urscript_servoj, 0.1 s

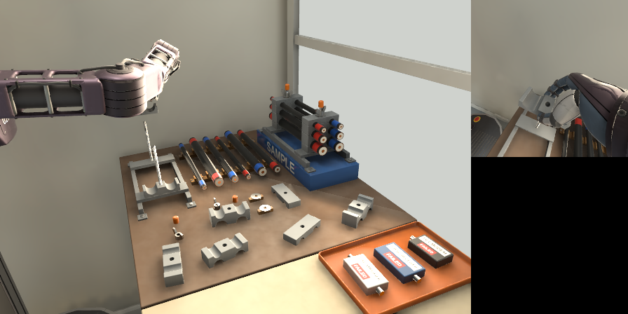R joints 82 11 -83 80 115 -66 -17, 424 137 211, -40 2 -92, 5 100 0, 31, tips 12 17 104, 20 60 105, 5 60 105, -8 34 48, -18 34 43. Torso joints 700. Base. Camera 365 -908 529, 28 85 -44, 94 -34 -7
servoj([1.4378, 0.1973, -1.4409, 1.4008, 2.0020, -1.1517, -0.3025])
rq_move(157)
set_thumb([0.012, 0.017, 0.104])
set_index([0.020, 0.060, 0.105])
set_middle([0.005, 0.060, 0.105])
set_ring([-0.008, 0.034, 0.048])
set_little([-0.018, 0.034, 0.043])
set_torso([0.700])
set_base([0.000, 0.000, 0.0000])

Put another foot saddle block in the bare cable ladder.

servoj([1.4127, 0.1436, -1.4726, 1.3111, 2.0140, -1.1451, -0.3967])
rq_move(203)
set_thumb([0.014, 0.034, 0.100])
set_index([0.019, 0.051, 0.103])
set_middle([0.005, 0.051, 0.102])
set_torso([0.701])
set_base([0.000, 0.000, -0.0002])
